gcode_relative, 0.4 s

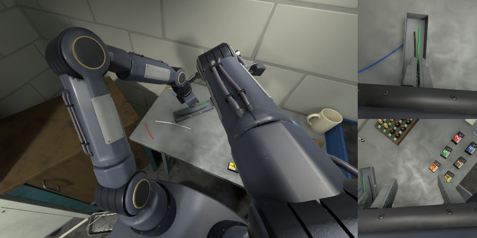R 404 1 243, 31 -33 -89, -73 -69 0, 70. L 526 163 75, 34 -32 -88, -68 -74 1, 2. Camera 39 31 644, 53 24 -81, 41 -91 0

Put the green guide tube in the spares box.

T2 G91 G1 X2.3 Y-0.2 Z-1.4 A0.0 B0.0 C0.0 S0.3
